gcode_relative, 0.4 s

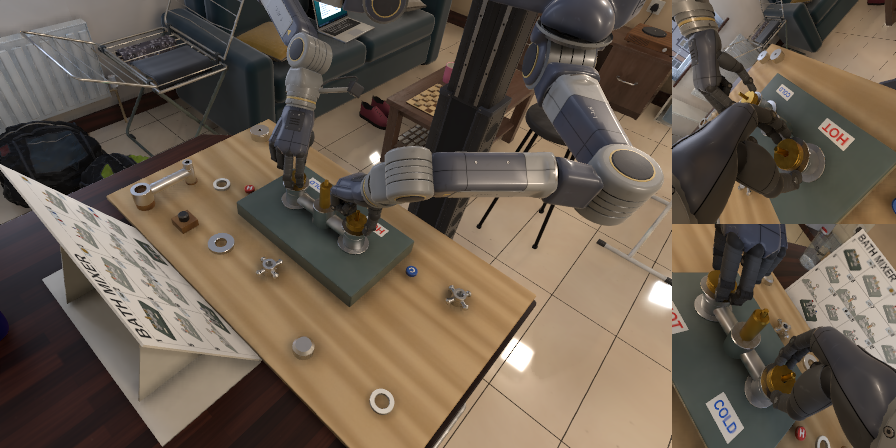R 464 -81 127, 1 2 -100, 87 50 2, 32, tips 11 24 124, 25 68 125, 6 73 125, -10 40 62, -21 39 56. L 468 88 126, -1 -1 -100, 28 96 -1, 45, tips 15 -17 124, 24 -77 126, 6 -77 125, -10 -40 66, -22 -39 60. Base. Camera 938 414 713, -53 -43 -73, -68 73 7

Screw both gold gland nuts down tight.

T1 G91 G1 X0.4 Y0.3 Z0.5 A0.0 B0.1 C-10.7 S0.0
T1 M100 (thumb) 1.5 0.6 -0.2
T1 M100 (ring) 0.1 0.3 -2.7
T1 M100 (little) -0.6 0.1 -2.1
T2 G91 G1 X0.2 Y0.4 Z-0.1 A0.0 B0.0 C0.0 S44.8
